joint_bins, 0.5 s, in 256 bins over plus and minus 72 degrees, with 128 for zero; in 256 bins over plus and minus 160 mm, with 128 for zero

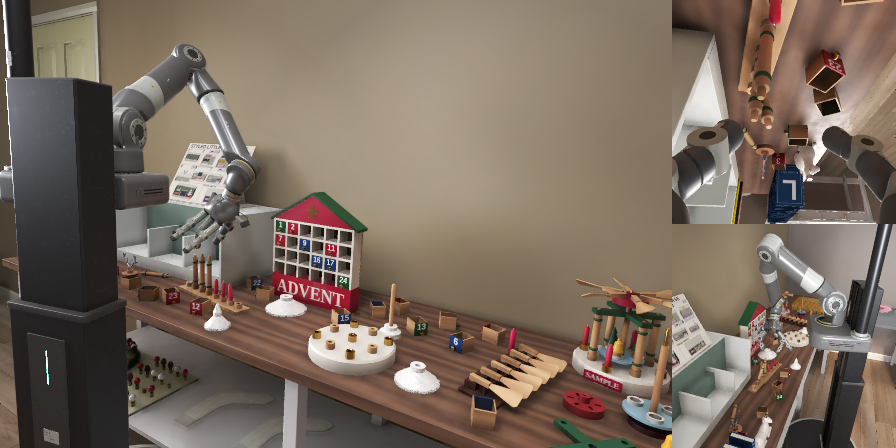R joints -9 50 -47 136 -81 -76 -73, 362 -73 208, 7 49 -87, -99 17 2, 63, tips 0 -45 176, 30 125 157, 0 42 178, -30 125 156. Torso joints 935. Base. Camera -847 -867 517, 95 28 -16, 29 -96 5

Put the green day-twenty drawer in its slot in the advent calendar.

115 129 129 129 123 131 121 106 128 128 128 128 128 128 128 128 128 128 128 128 128 128 128 128
